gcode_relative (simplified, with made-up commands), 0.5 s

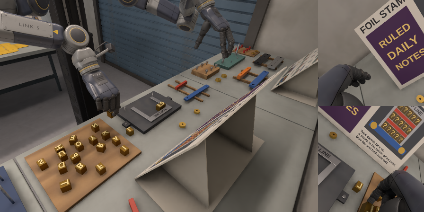R 404 -167 928, -1 1 -100, 100 1 -1, 8, tips 15 30 124, 15 62 125, 7 44 64, -10 41 57, -22 41 52. L 543 187 1089, 0 0 -100, -100 0 0, 96, tips 15 12 123, 21 -106 124, 4 -106 125, -13 -107 122, -28 -104 102. Base. Camera 826 -433 1305, -51 63 -59, 75 66 5

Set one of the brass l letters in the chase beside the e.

T1 G91 G1 X44.1 Y124.7 Z-2.1 A-0.2 B0.0 C-0.3 S0.0
T1 M100 (middle) 0.1 1.0 -1.5
T1 M100 (ring) -0.9 1.1 -1.0
T1 M100 (little) -0.2 0.4 -0.9
T2 G91 G1 X0.0 Y0.9 Z-0.1
